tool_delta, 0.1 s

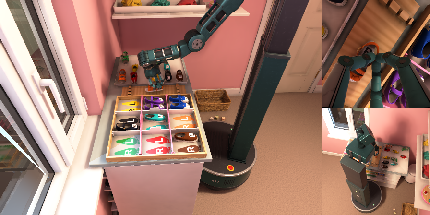R -18 700 1026, 34 94 4, 13 0 -99, 0, tips 0 -10 151, 6 3 151, -6 4 150. Base. Camera 758, 0 65 76, 100 1 0

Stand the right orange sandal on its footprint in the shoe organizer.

R509500476500500500531t500528481i470482472m527483475 B500500500
